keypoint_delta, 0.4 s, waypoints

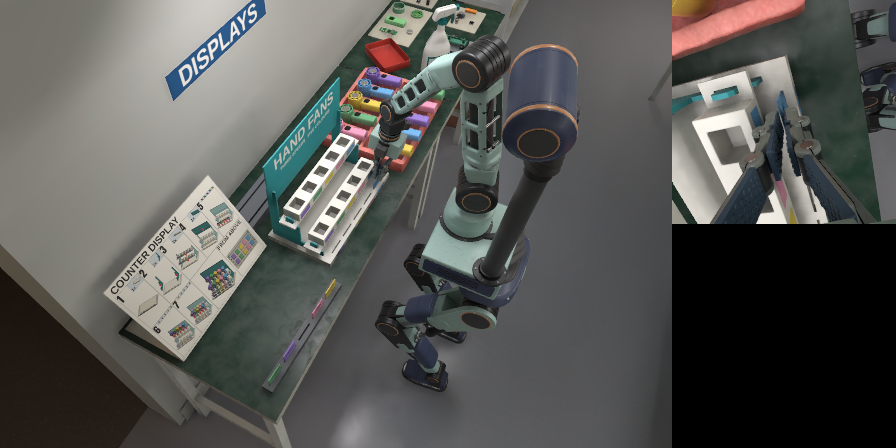R 134 1197 1062, -9 99 5, 87 11 -48, 6. Base. Camera 1266, 0 81 59, 100 0 0

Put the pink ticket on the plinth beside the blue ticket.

R485481459503501498511500494 B500500500
